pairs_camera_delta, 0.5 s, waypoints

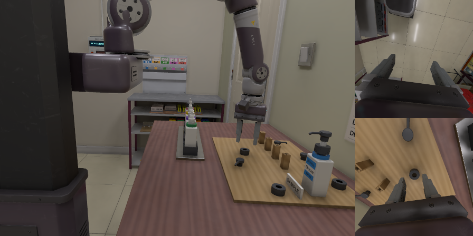R 236 73 745, -4 97 25, -92 -13 36, 44. L -568 -234 963, -4 97 25, -100 -3 -2, 94. Base. Camera 310, 4 -97 -25

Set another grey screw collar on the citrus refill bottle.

R: position x=-5 y=+39 z=+8 rotation rx=-0.1 ry=+0.5 rz=+0.2 | L: position x=+0 y=+0 z=+0 | base forward=+0 left=+0 turn_left=+0.0
